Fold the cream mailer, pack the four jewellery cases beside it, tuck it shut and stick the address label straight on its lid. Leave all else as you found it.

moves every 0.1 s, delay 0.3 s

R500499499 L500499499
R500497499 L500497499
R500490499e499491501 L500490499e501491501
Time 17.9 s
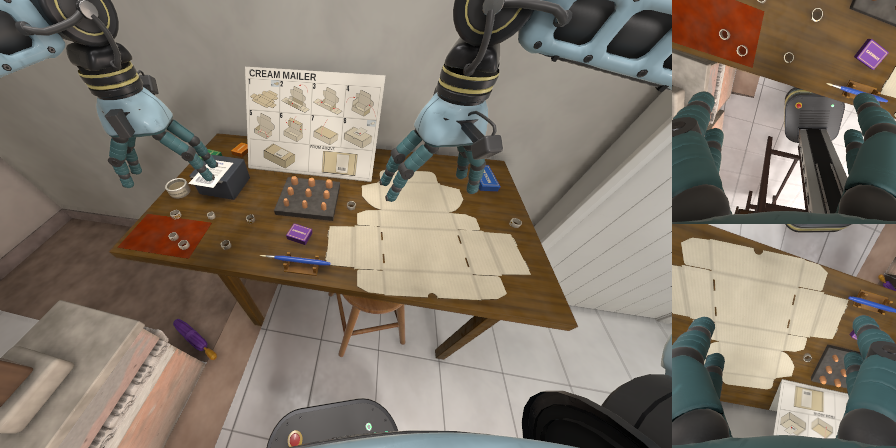C550 R536565327500600500401500487112t519434631i519566631m481566631r481434631e600523287 L426569339500600500599500513112t519566631i519434631m481434631r481566631e393525271 E492549

R500481499e499482501 L500481499e501482501
R500471499e499473501 L500471498e501474501
R500466498e499470501 L500466498e502470501
R500466498e499469501 L500466498e502470501
R500469499e499470501 L500469499e501470502
R500477499e500473501 L500476499e500473501
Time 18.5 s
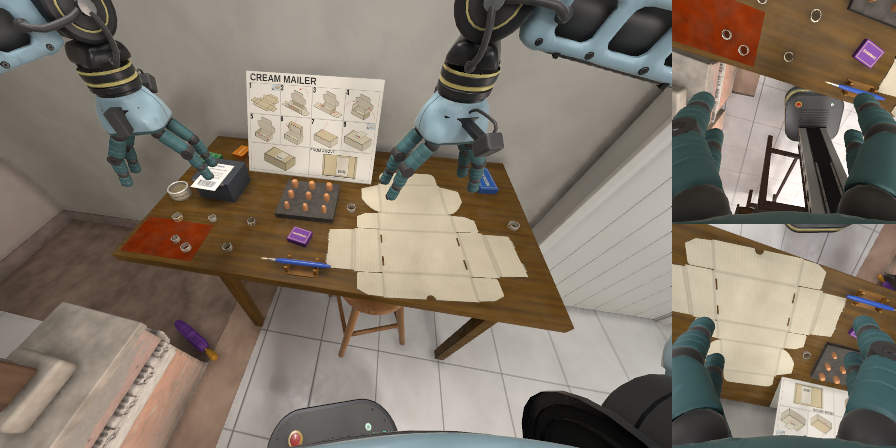C550 R536564327500600500401500487112t519434631i519566631m481566631r481434631e599523287 L426568339500600500599500513112t519566631i519434631m481434631r481566631e393525271 E492549

R500486499
hold
hold
hold
hold
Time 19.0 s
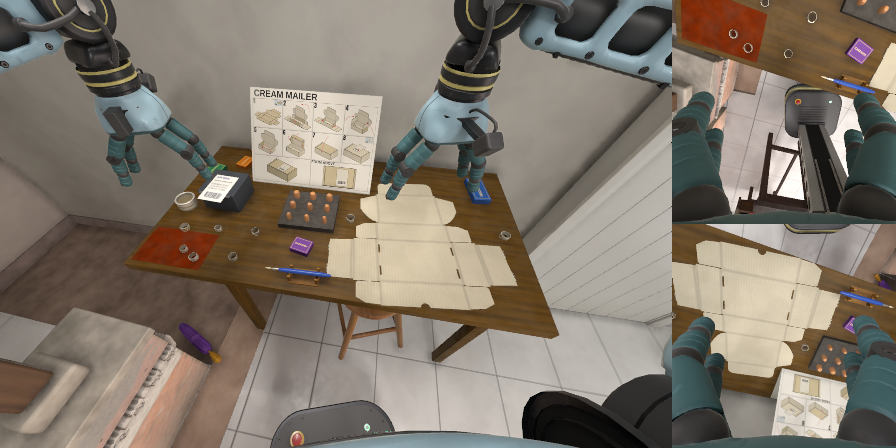C550 R536565327500600500401500487112t519434631i519566631m481566631r481434631e600523287 L426569339500600500599500513112t519566631i519434631m481434631r481566631e393525271 E492549

B500495494
B501484480
L503499499 B502470463
B503458448
B503449437
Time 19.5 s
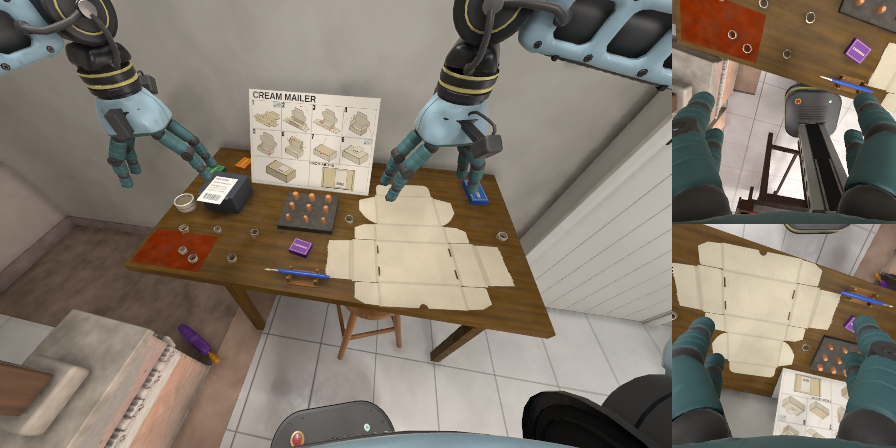C550 R536565327501600500401501487112t519434631i519566631m481566631r481434631e600523288 L426569339501600500599499513112t519566631i519434631m481434631r481566631e394525269 E492549

B503444431
B503444431
B502449437
B502458447
B502470462
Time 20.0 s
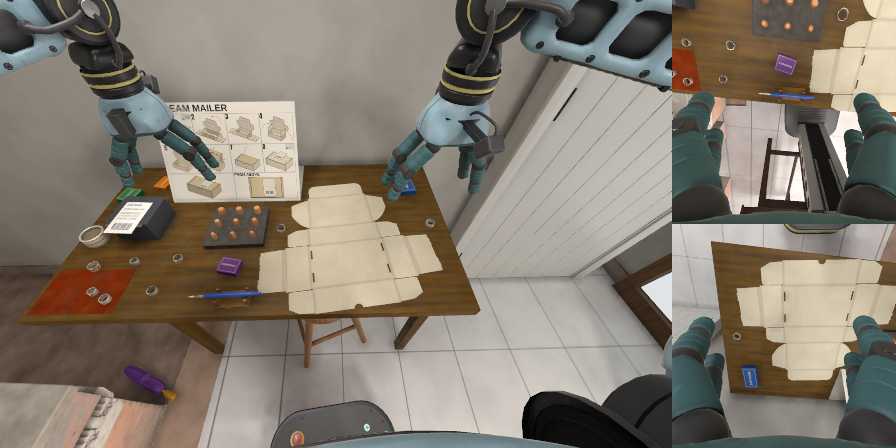C550 R536565326500600500401500487112t519434631i519566631m481566631r481434631e599523286 L426569339500600500599500513112t519566631i519434631m481434631r481566631e392525270 E492549

B501484480
L494501499
hold
hold
hold
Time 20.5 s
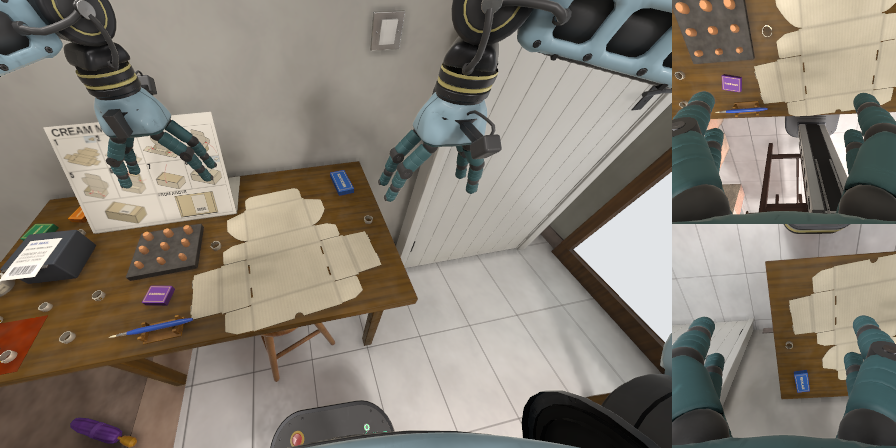C550 R535565327500600500401500487112t519434631i519566631m481566631r481434631e597522286 L425568339500600500599500513112t519566631i519434631m481434631r481566631e391525270 E492549

hold
hold
hold
hold
hold
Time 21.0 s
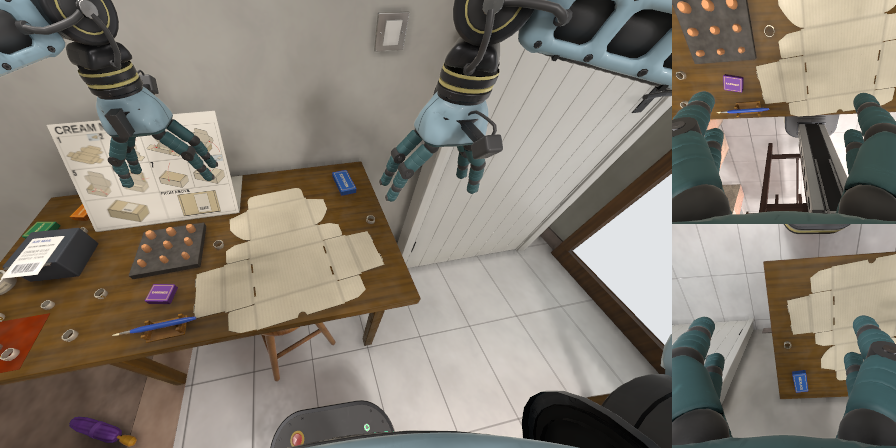C550 R536565327500600500401500487112t519434631i519566631m481566631r481434631e599523286 L426569339500600500599500513112t519566631i519434631m481434631r481566631e393525271 E492549

hold
hold
E502502
E513515
E528531
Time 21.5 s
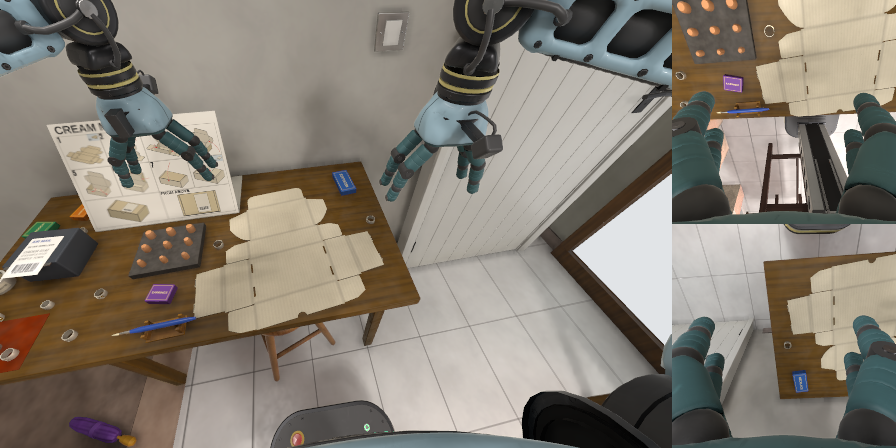C550 R536565327500600500401500487112t519434631i519566631m481566631r481434631e600523287 L426569339500600500599500513112t519566631i519434631m481434631r481566631e393525271 E492549

E535538
E527529
hold
hold
hold
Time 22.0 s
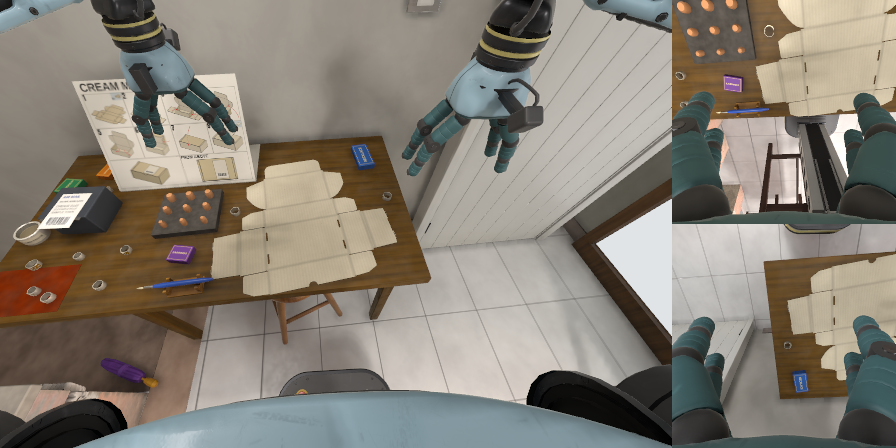C557 R546563324500600500400500499112t519434631i519566631m481566631r481434631e605520276 L439566349500600500600500501112t519566631i519434631m481434631r481566631e399523284 E499557

hold
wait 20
R489512501500481500500 L509519505500500489500t500493500i500507500m500507500r500493500
R478524504500462500500 L517540512500500479500t500488500i500512500m500512500r500488500
R468534506500445500500 L524557518500500469500t500488500i500512500m500512500r500488500
R463538508500438500500 L526565520500500465500t500489500i500511500m500511500r500489500
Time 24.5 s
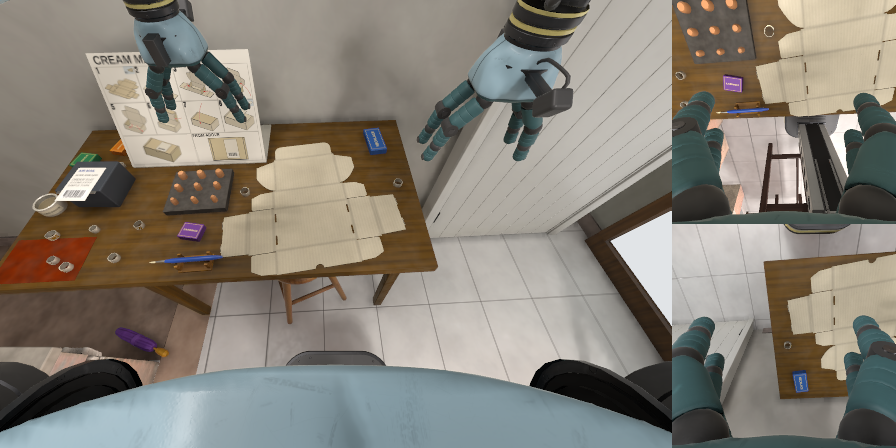C558 R548562323500600500400500500112t519434631i519566631m481566631r481434631e606520275 L441566350500600500600500499112t519566631i519434631m481434631r481566631e399523287 E500558

R462539508500436500500e478512528 L527567521500500464500t500489500i500511500m500511500r500489500
R462539507500436501500e476513528 L528567520501499463500t500489495i500511497m500511497r500489497
R462539506500436501500e475514527 L528568519501499465500t500489489i500511492m500511492r500489492
R463540506501435501500e473516527 L525570518501499467500t500483482i500514485m500514485r500486485
R463540507501435501500 L519573513501499475500t500488488i500514487m500514487r500486487
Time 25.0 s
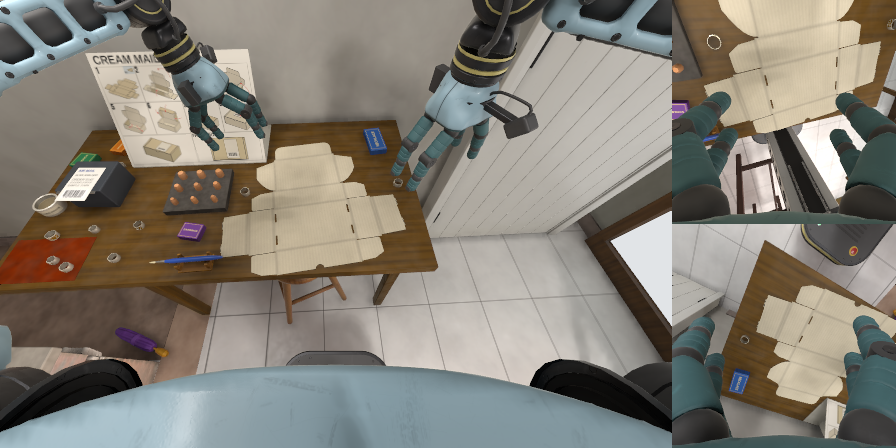C558 R536575326501600499425500434112t519434631i519566631m481566631r481434631e599524285 L452588357538592498592462499080t519547631i519451631m481451631r481549631e396539289 E500558

R463540507500435501500 L512572509501499484500t500497500i500509498m500509498r500491498
R462540507500435501500 L506554503t500499498i500503495m500503495r500497495
R463540507500435501500 L503532500501499496500t500498496i500503494m500503494r500497494
R463540507501435501500 Li500502494m500502494r500498494
R463540507501435501500 Lt500499499i500500499m500500499r500500499
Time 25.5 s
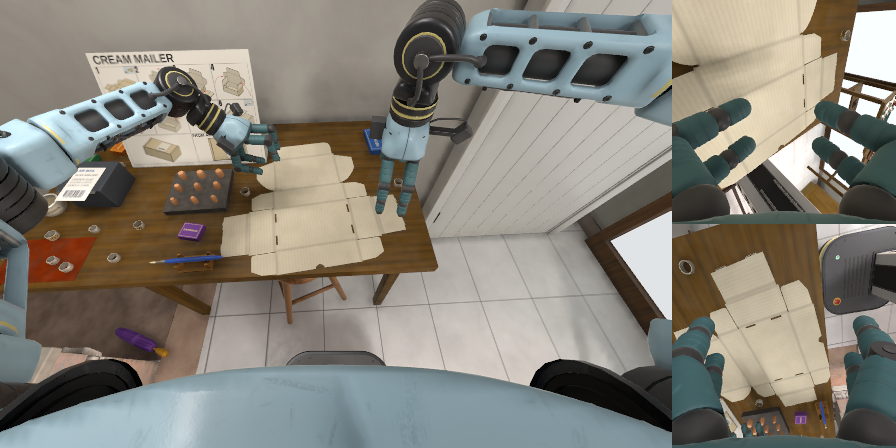C558 R522591329501600499501499400112t519434631i519566631m481566631r481434631e588531295 L460614363568573498573432499047t519532618i519469620m481469620r481531620e400558292 E500558

R462539507501435501500 Lt500493497i500510496m500510496r500490496
R463540507501435501500e463524514 Lt500499500i500499500m500499500r500500499
R463540507501435501500e461524512 Lt500497498i500505497m500505497r500495497
R464543507501437501500e462525509 Lt500503500i500497499m500497499r500503499
R468552507501444501500e462530507 Lt500502500e502500501
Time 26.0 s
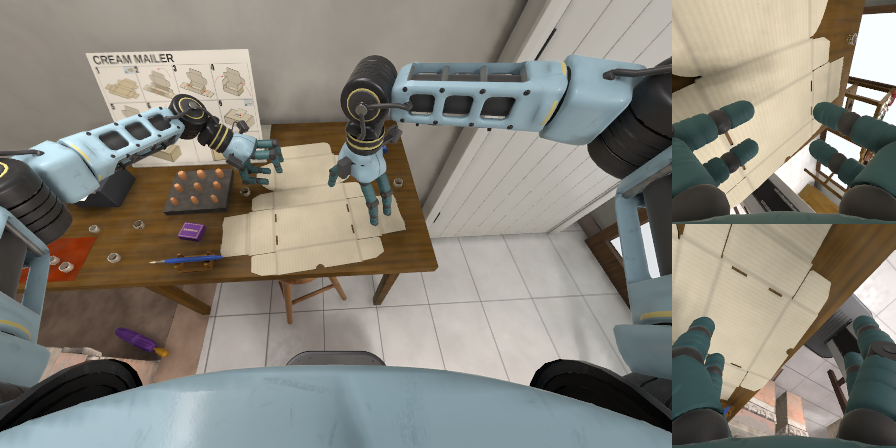C558 R506608333501600499582499443112t519434631i519566631m481566631r481434631e575541302 L461619363570572499572430499034t519525612i519475613m481475613r481525613e400560292 E500558

R474562505501453501500 Lr500503500
R483566503501469501500
R492563501
R498549500501493501500
R500534500
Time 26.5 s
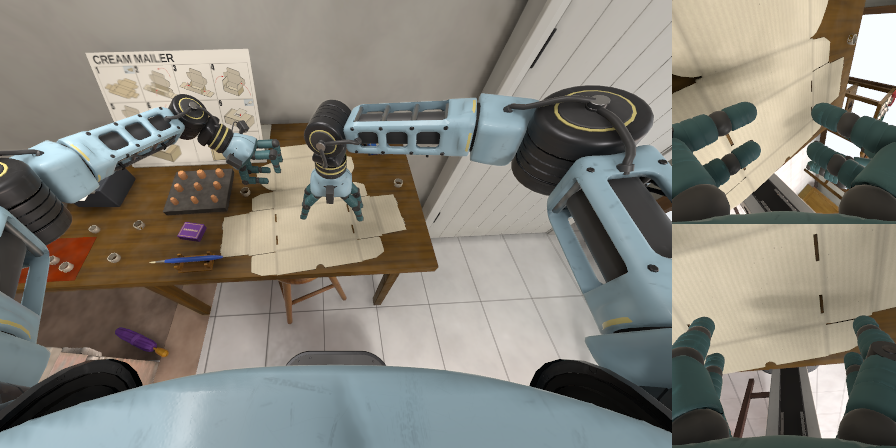C558 R495626335501600499600500506112t519434631i519566631m481566631r481434631e561552305 L461619363570572499572430499039t519528612i519472612m481472612r481528612e400560292 E500558

R501519500
hold
hold
hold
hold
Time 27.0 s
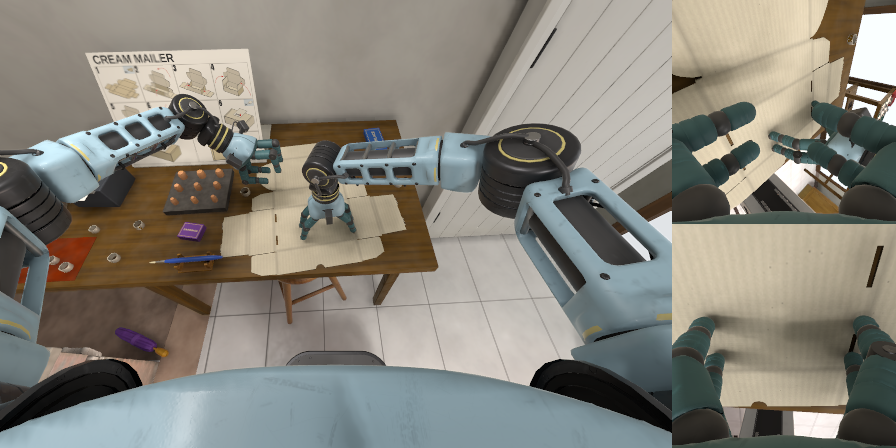C558 R493642336500600499599500516112t519434631i519566631m481566631r481434631e558559304 L461619363570572499572430499039t519528612i519472612m481472612r481528612e400560292 E500558

hold
hold
L502499499
hold
hold
L501499499
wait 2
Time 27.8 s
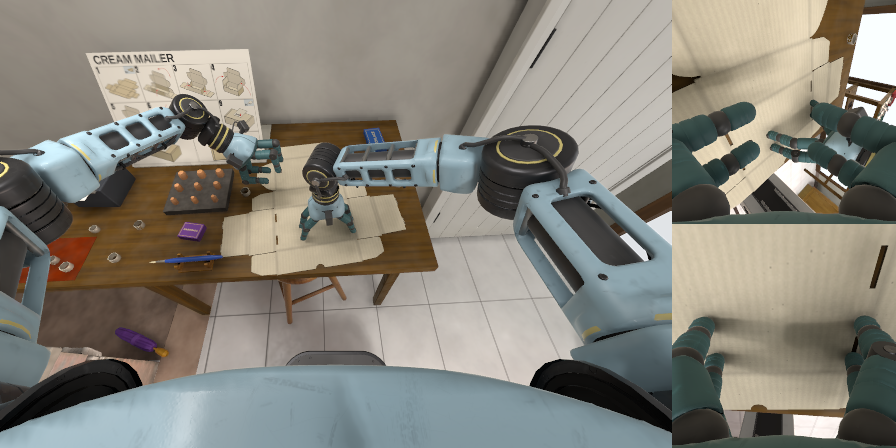C558 R493642336500600500599500516112t519434631i519566631m481566631r481434631e558559305 L461619363570572499572430499039t519528612i519472612m481472612r481528612e400560293 E500558

R507501496500502500500i500499501 L501505499
R513501493500504500500 L501512499
R519501491500506500500 L501517499
R522501489500507500500i500499500m500499500 L501519499
R523501489500507500500 L501520499
R523501488500507500500 L501520498
R522501489499507500500 L501520498
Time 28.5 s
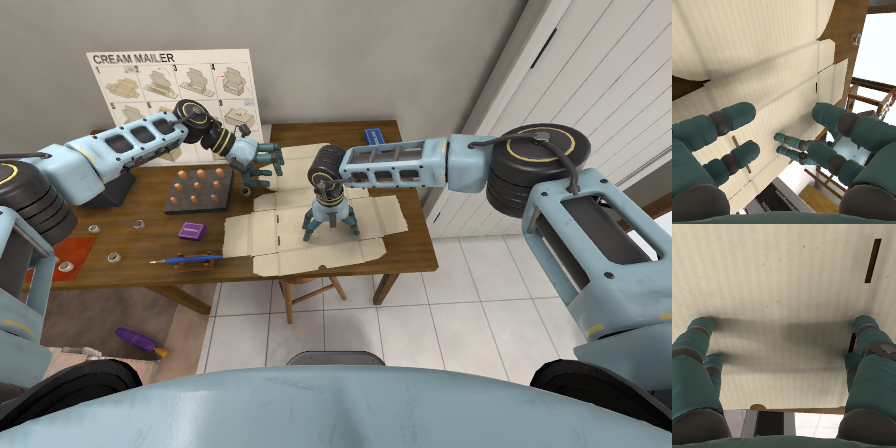C558 R497642334500600500599500512112t519433631i519566632m481566631r481433631e563558304 L461624363570572499572430499039t519528612i519472612m481472612r481528612e401562293 E500558

R522501489499507500500 L501520499
R522501489499507500500t500501501i500501500m500500501 L501520499
R521501489499507500500r500502501 L501519499
R517501491t500502501 L501514499
R511501494500504500500i500501499
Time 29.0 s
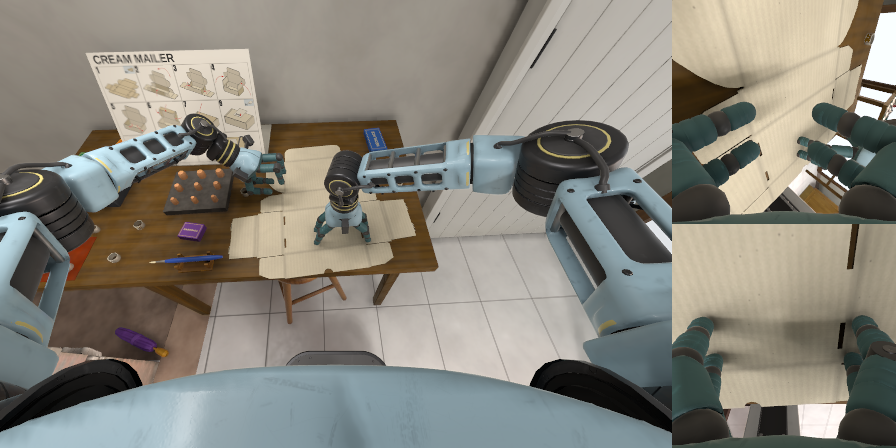C558 R504642330500600500600500504112t519433631i519565631m481565631r481433631e570557304 L461632363570572499572430499039t519528612i519472612m481472612r481528612e404566294 E500558

Rt500502500
hold
Rm500500499r500502501
hold
R502502499
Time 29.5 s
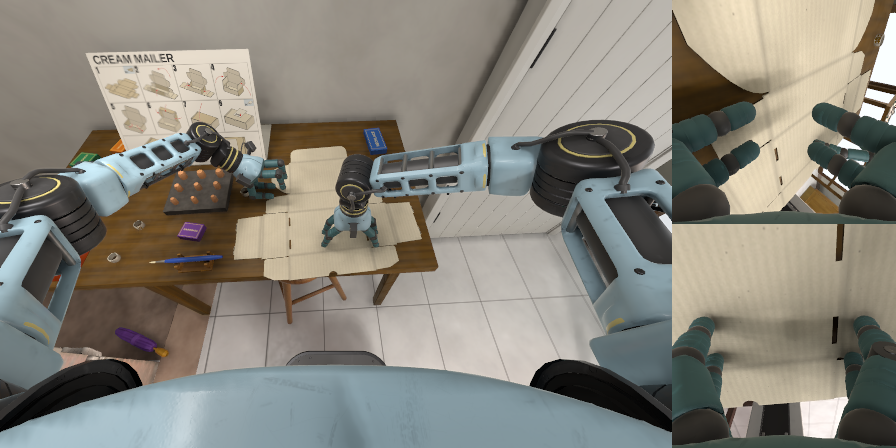C558 R508642328500600500600500499112t519434631i519566631m481566632r481433631e574556303 L461635363570572499572430499039t519528612i519472612m481472612r481528612e405568294 E500558

R502503499
R502505499
R502505499i500500501
Rr500503501
R505505497499502500500i500499501m500500501 L501500499
R508505496499504500500
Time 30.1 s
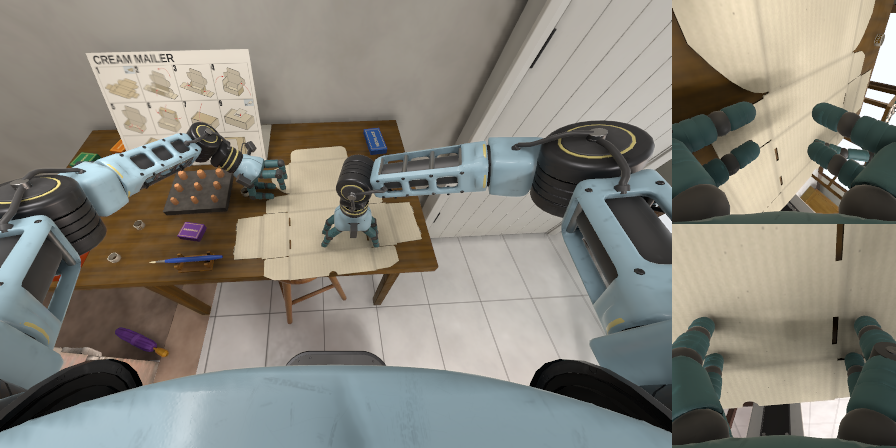C558 R508642328500600500600500499112t519434631i519567631m481566630r481433631e574557303 L461635363570572499572430499039t519528612i519472612m481472612r481528612e405568294 E500558

R510505494499506500500
R512505493500507500500t500501501
R513505492500507500500r500504501
R513505492500507500500m500499500
R513505492499507500500
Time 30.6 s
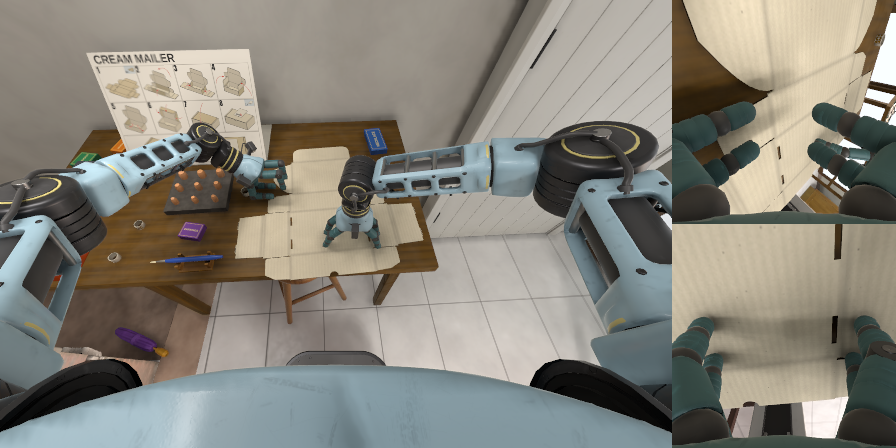C558 R510642327500600500600500496112t519434631i519566631m481567631r481433631e576556303 L461635363570572499572430499039t519528612i519472612m481472612r481528612e405568294 E500558

R512505493499507500500t500502501i500499500
R510505494r500505501
hold
Rt500503501r500505502
Rt500504501
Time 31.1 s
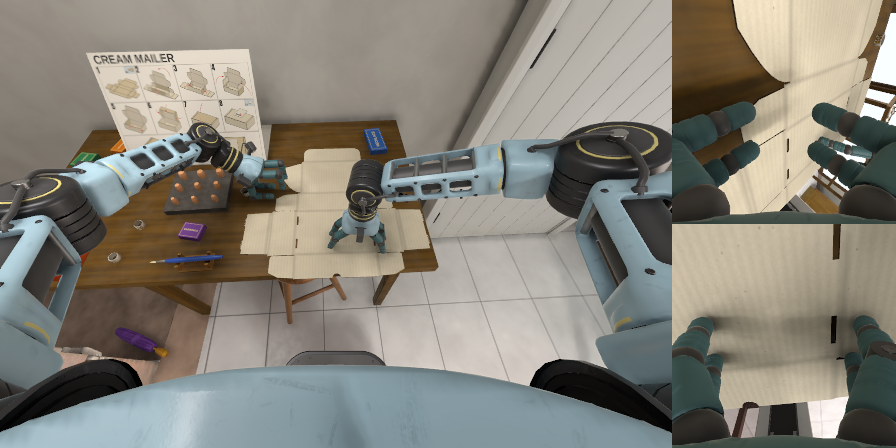C558 R513642325500600500599500488112t518433631i519566631m481566631r481433630e579556302 L461635363570572499572430499039t519528612i519472612m481472612r481528612e405568294 E500558

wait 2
L498503494500499500500
Rt500504502r500504502 L495508491500497500500
L496514491
L501517494
L506514497
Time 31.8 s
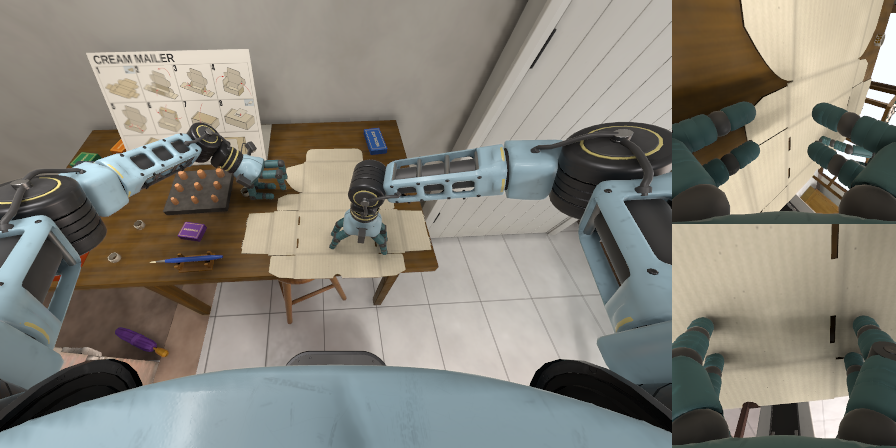C558 R513642325500600500599500488112t518433631i519566631m481566631r481434631e580556301 L460636362570572500572430500039t519528612i519472612m481472612r481528612e404568293 E500558

Rt501504501 L510509498
Ri500501500 L510504499e506499504
L509501499
L507499499
Rt500504501 L505498499
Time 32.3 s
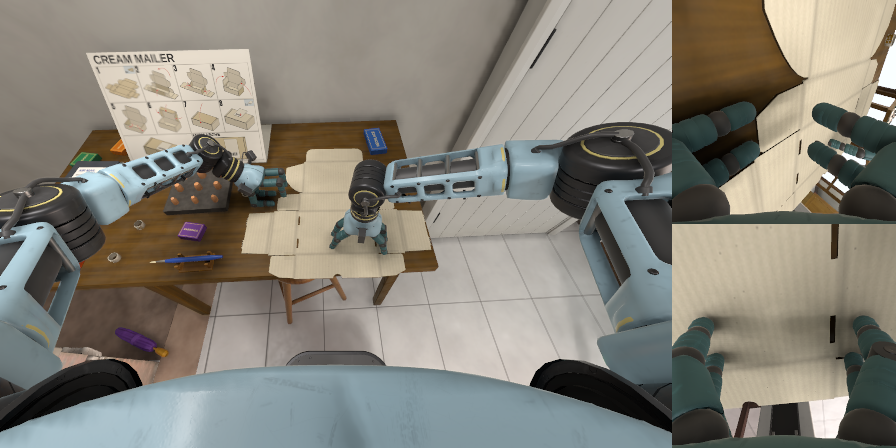C558 R513642325500600500599500488112t519434631i519566631m481566631r481434631e580556301 L461641361570571501571430501039t519528612i519472612m481472612r481528612e405571293 E500558

L504494499
Ri500500501 L503490500
Ri500499501 L504485500
Rt500502501m500499501r500503501 L506481500
L510477500
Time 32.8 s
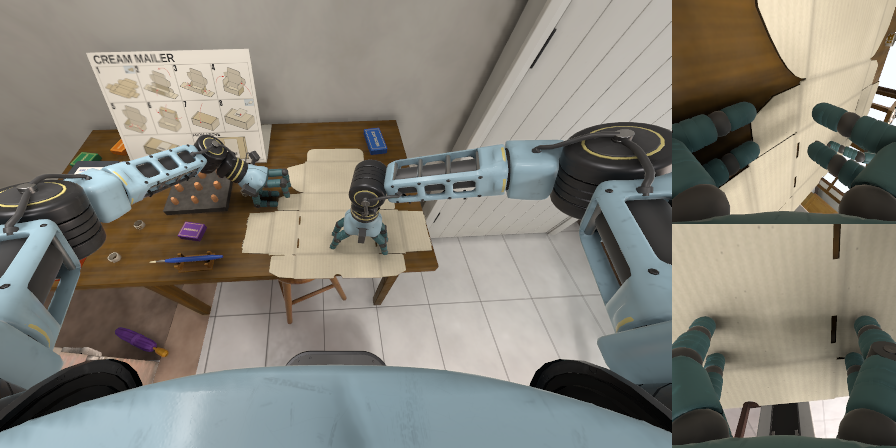C558 R514642325500600500599500487112t519435631i519567631m481567631r481435631e580556301 L463640361570572501572430501039t519528612i519472612m481472612r481528612e405569293 E500558

Rr500502501 L515475500
Rt500502501i500498500 L521474500
Rm500498501 L527476500
R503505499500501500500t499501501r500502501 L532481499
L535488500
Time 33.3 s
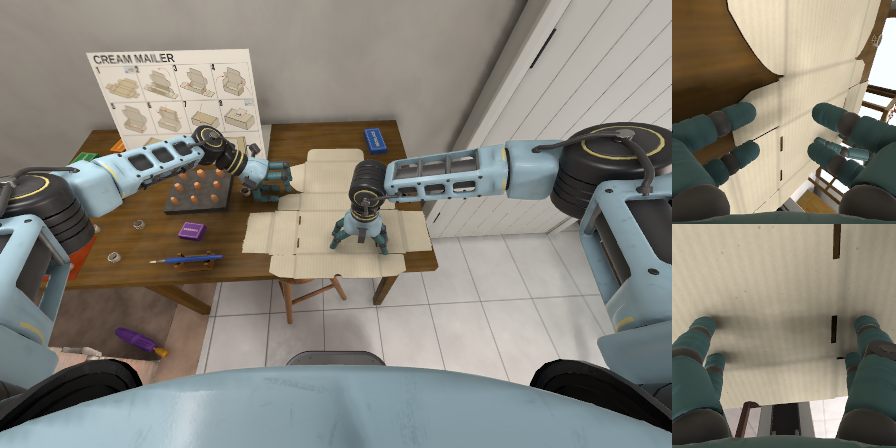C558 R514642325500600500599500487112t519435631i519567631m481567631r481435631e580556302 L466633361570572501572430501039t519528612i519472612m481472612r481528612e403565294 E500558

L535497500
Rt500502501 L533505500
L531511500
Rm500498500 L528514500
L525516500
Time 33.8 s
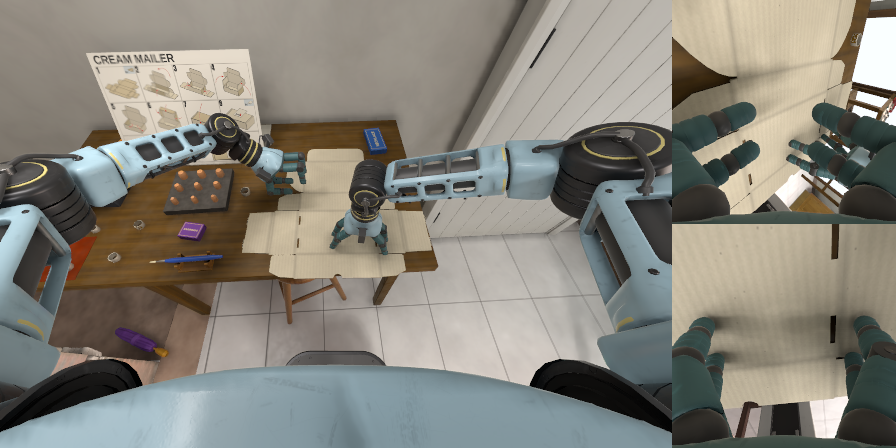C558 R514642325500600500599500487112t518434631i519566631m481566631r481434631e580556302 L478627361570572501572430501039t519528612i519472612m481472612r481528612e407563297 E500558

Ri500499501 L522516500
Rr500502500 L518514500
L512509499
L499488498
L486467495
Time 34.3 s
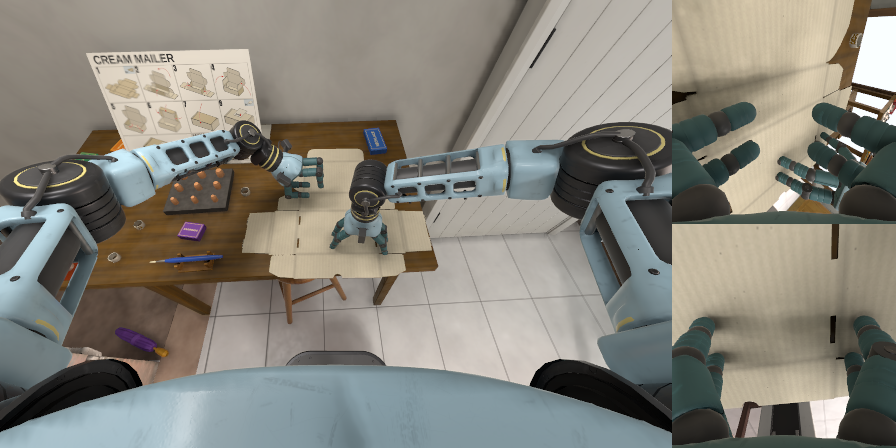C558 R514642325500600500599500487112t518434631i519566631m481566631r481434631e580556302 L488634362570572501572430501039t519528612i519472612m481472612r481528612e414567299 E500558

Rr500502501 L473459482
L465465466e448472475
L462478451
Ri500498500 L462489441
Rt501502500 L465499435
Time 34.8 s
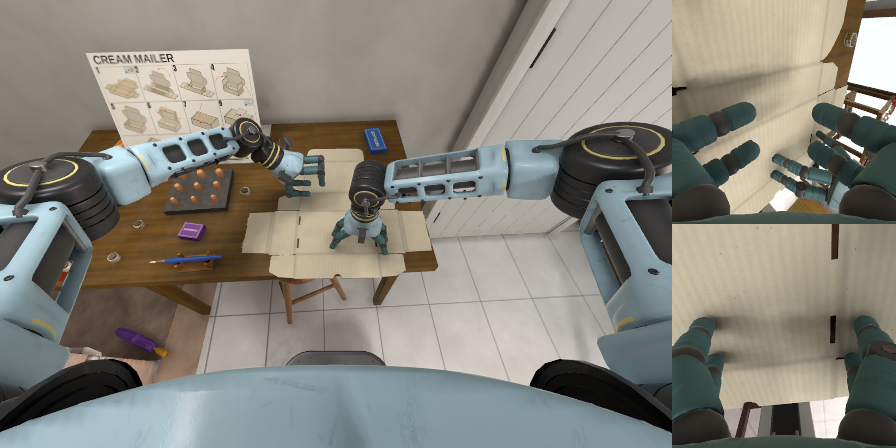C558 R514642325500600500599500487112t518434631i519566631m481566631r481434631e580556301 L484626359570572501572430501039t519528612i519472612m481472612r481528612e405561296 E500558

L469505432
Ri500498501 L473510430499501500500
L476513429
L478515429
Rm500498501 L479518431
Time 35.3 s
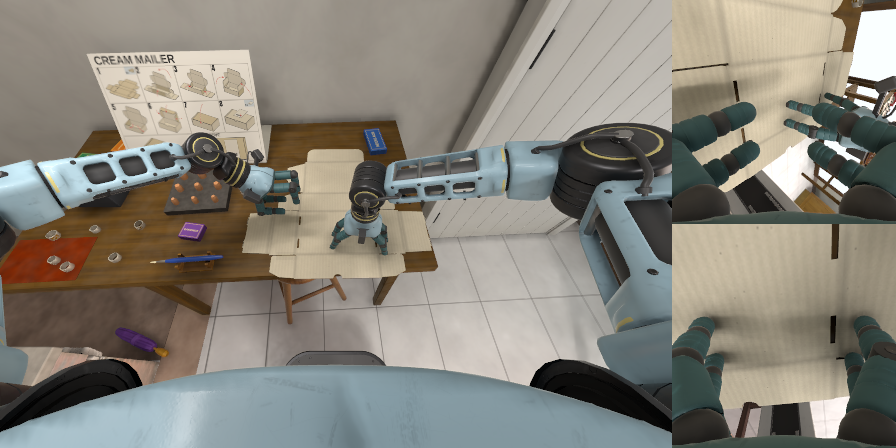C558 R514642325500600500599500487112t519434631i519566631m481566631r481434631e580556302 L470624335570572502572430501039t519528612i519472612m481472612r481528612e385557279 E500558

L482528439
Rt500501501 L486536451
L491532467
hold
hold
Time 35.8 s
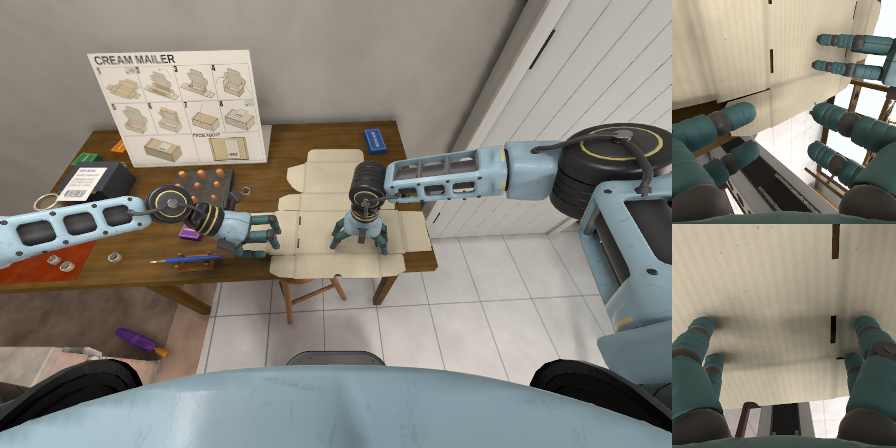C558 R514642325500600500599500487112t519434631i519566631m481566631r481434631e580556302 L462631312570572502572430501039t519528612i519472612m481472612r481528612e375558262 E500558

Rm500498502r500502502
Rt500502501
hold
Ri500498501m500498501r500502501 L501501500
L504507500
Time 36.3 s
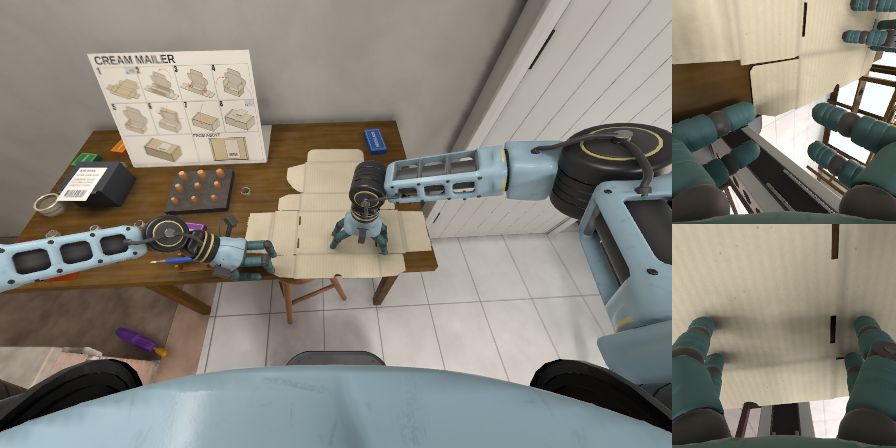C558 R514642325500600500599500487112t519434631i519566631m481566631r481434631e580556302 L460638306570572501572430501039t519528612i519472612m481472612r481528612e375559260 E500558

Rt499501500r500502500 L507512500e505502513
Rm500498500 L509512500e506504514
L510508500
hold
R502505498
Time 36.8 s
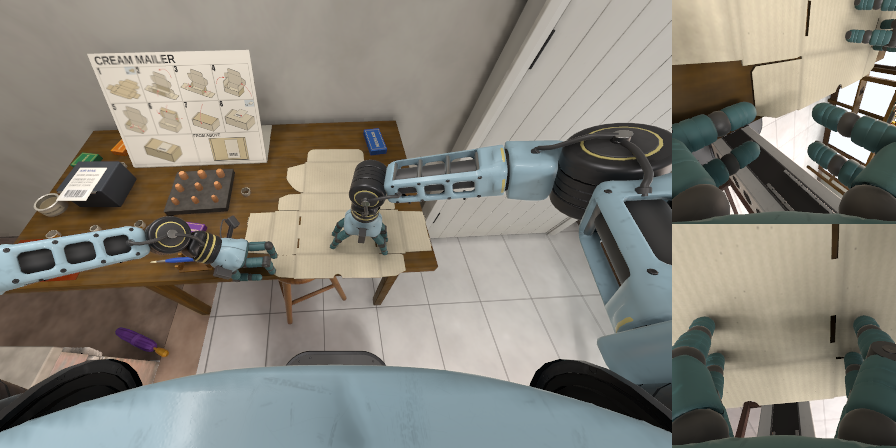C558 R514642325500600500599500487112t518434631i519566631m481566632r481434631e580556302 L461640306570572501572430501039t519528612i519472612m481472612r481528612e376559262 E500558

hold
L502500500
Rt501502500
Rt501502501
hold
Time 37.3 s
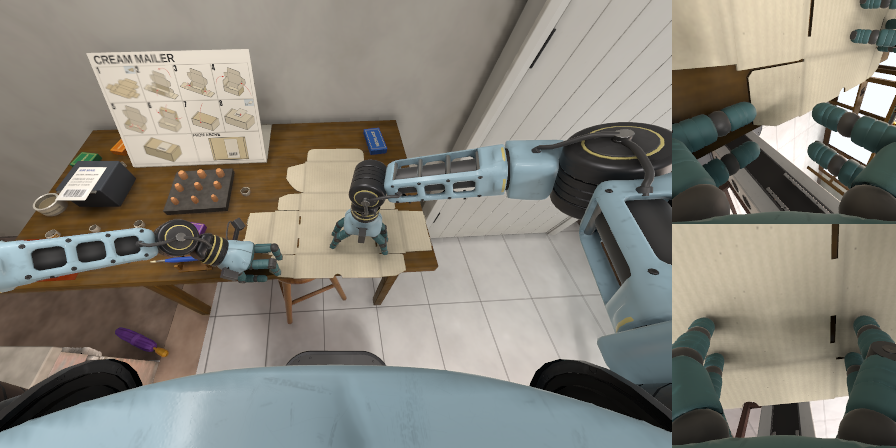C558 R514642325500600500599500487112t518434631i519566631m481566631r481434631e580556302 L463641306570572501572430501039t519528612i519472612m481472612r481528612e377559264 E500558

L500500500
L500501500
L500502500
hold
Ri500497501
L501501499500501500500i500498501
hold
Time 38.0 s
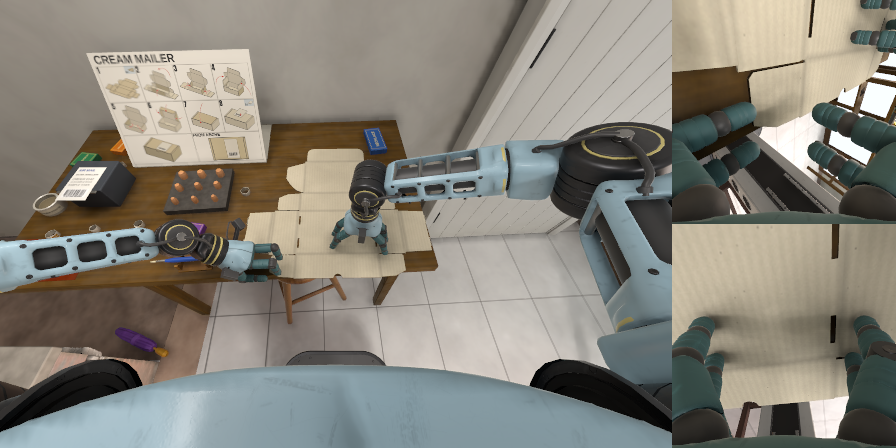C558 R514642325500600500599500487112t519434631i519566631m481566631r481434631e580556302 L463642306569572501572431501038t519528612i519473611m481472612r481528612e377560264 E500558

hold
L501501500i500497502
Rt499501501
Li500496502
L502500500
Rt500502500 L503500500i500496502
L505500500
L506499500i500496502
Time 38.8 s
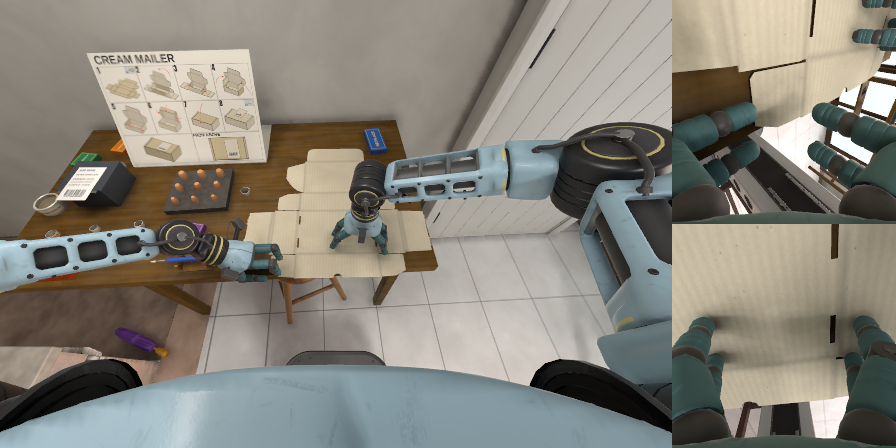C558 R514642325500600500599500487112t518434632i519566631m481566631r481434631e580556302 L463642306569572501572431500038t519528612i519473612m481472612r481528612e377560264 E500558

hold
L504498499i500496502
Rm500497501 L504495499i500496502
L504492499
L506486499
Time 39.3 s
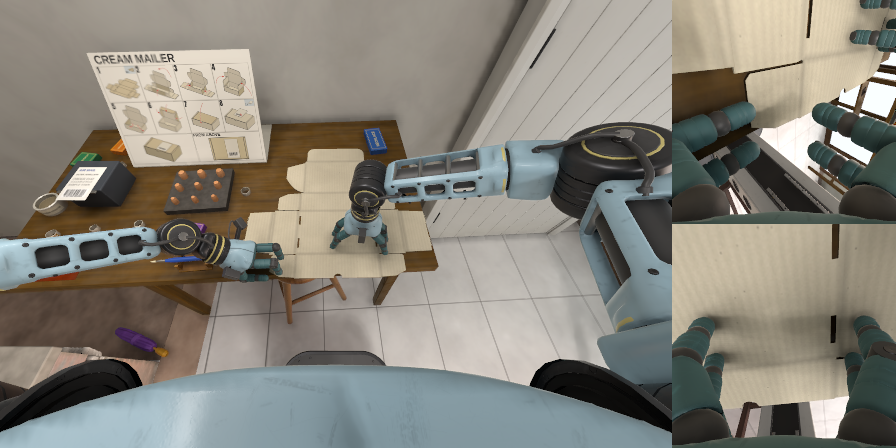C558 R514642325500600500599500487112t518434631i519566631m481566631r481434631e580556302 L464641306569572501572431501040t519528612i519472613m481472612r481528612e377559265 E500558

L508481499i500499500
L512477499i500500499
L517475499i500501498
Ri500497502 L524474500i500502497
Rr500501500 L530476500i500502498
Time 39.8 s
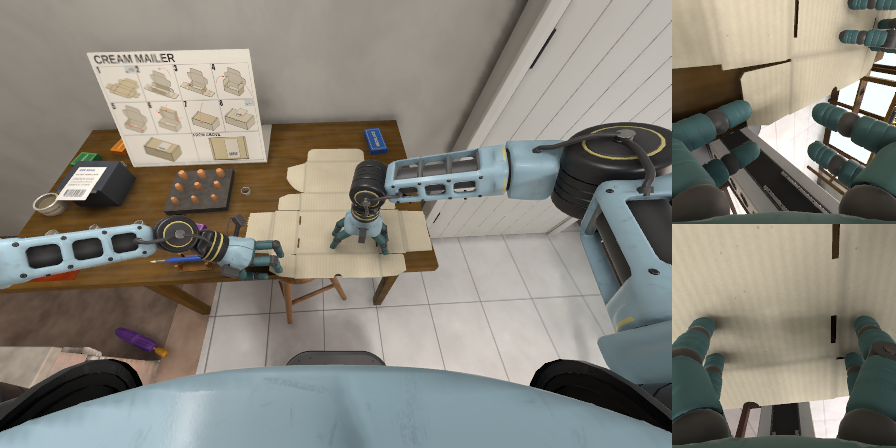C558 R514642325500600500599500487112t518434631i519566631m481567631r481434631e581556302 L465636306569572501572431501043t519528612i519469615m481472612r481528612e377558263 E500558

L536482500
Rt500500501 L538488500e513496528
Ri500496501m500496502 L538498500i500497502
L535506499i500495503
L532513499i500493504
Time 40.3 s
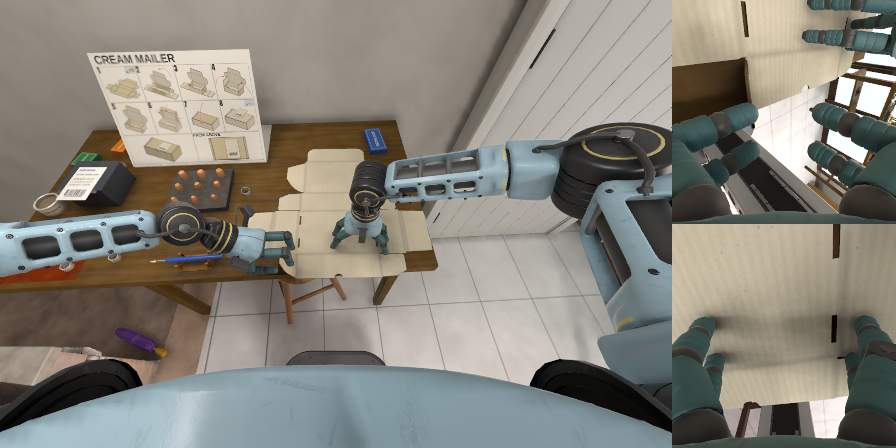C558 R514642325500600500599500487112t519434631i519567631m481566631r481434631e580556302 L476627307569572501572431501036t519528612i519476610m481472612r481528612e378556269 E500558

R501505499t500501500 L529516499i500490506
Rr500501501 L526518499i500489506
L523516499
L519514499
L512509500
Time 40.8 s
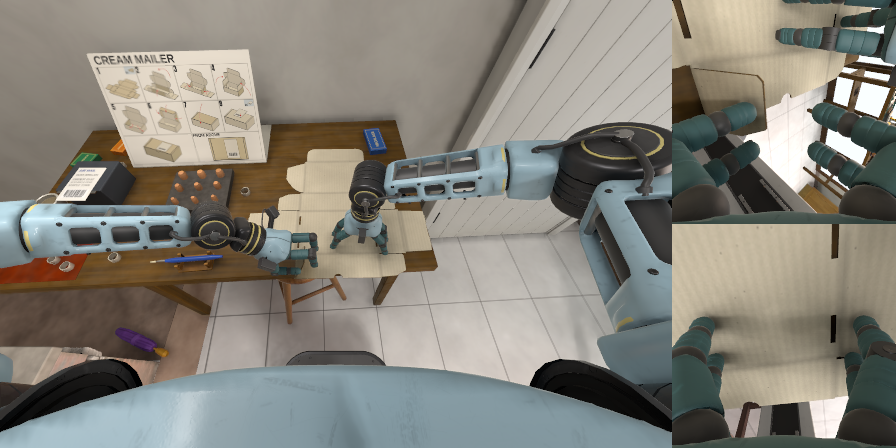C558 R514642325500600500599500487112t518434631i519566631m481566631r481434631e580556302 L486632306569572500572431501041t519528612i519471613m481472612r481528612e385558280 E500558

L499488500
L485467504i500498499
L473460517i500499499
L466465532
L463478546i500501498
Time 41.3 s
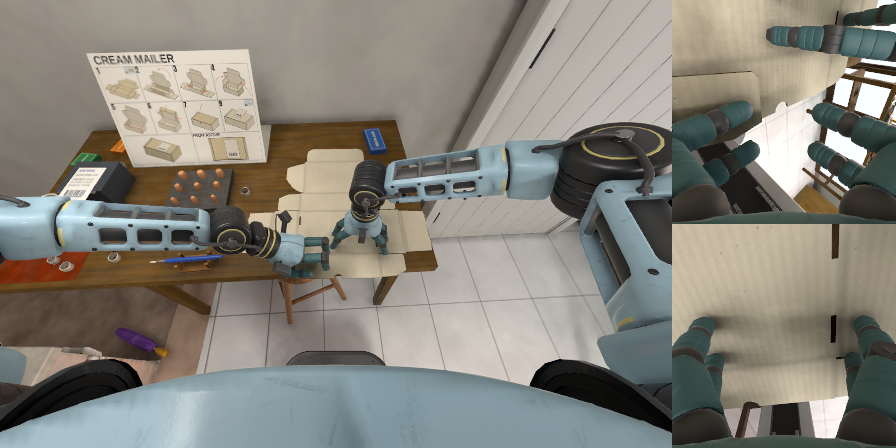C558 R514642325500600500599500487112t518434631i519566631m481566631r481434631e580556302 L489631306569572500572431501042t519528612i519469615m481472612r481528612e387558282 E500558

L463488556i500502498
L464498562
Rm500496501 L466504564e511507514
L469509566e517507521
Rt500501500 L472513567
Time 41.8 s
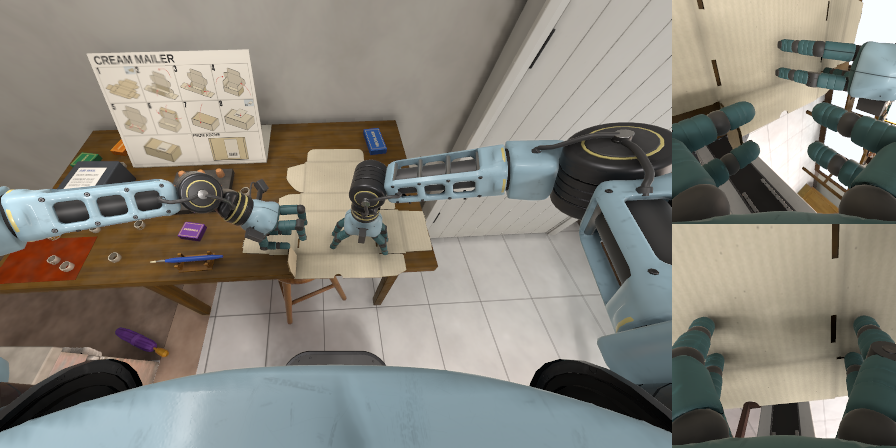C558 R514642325500600500599500487112t518434631i519566631m481566631r481434631e580556302 L475623323569572500572431501040t519528612i519472612m481472612r481528612e383556277 E500558

L474516568
L475519566
L478528557
L483537545
Ri500496501 L490533529
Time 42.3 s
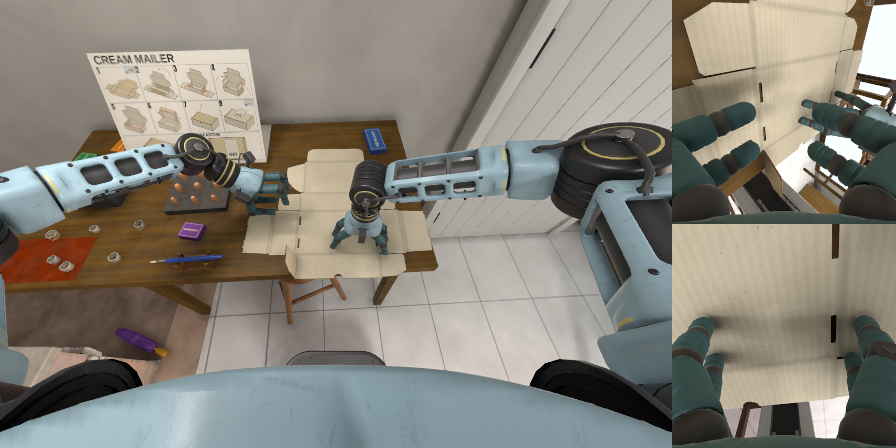C558 R514642325500600500599500487112t518434631i519566631m481566631r481434631e580556302 L464627349570571499571430500039t519528612i519472612m481472612r481528612e392561286 E500558

hold
hold
Rr500501500
hold
hold
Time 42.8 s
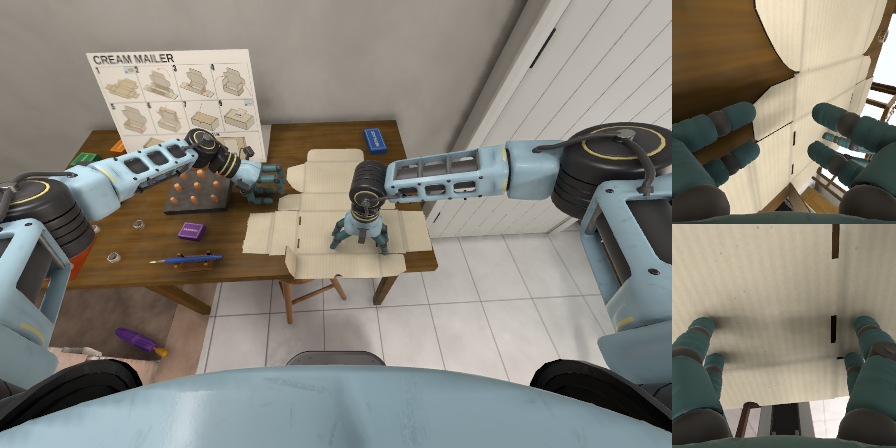C558 R514642325500600500599500487112t518434631i519566631m481566631r481434631e580556301 L460637361570571500571430500039t519528612i519472612m481472612r481528612e402568293 E500558

Rt501501501i500496502 L503508499
L506513499
L509514499500499500500
L510509500
Rm500496502r500501501 L509505500
L508502499
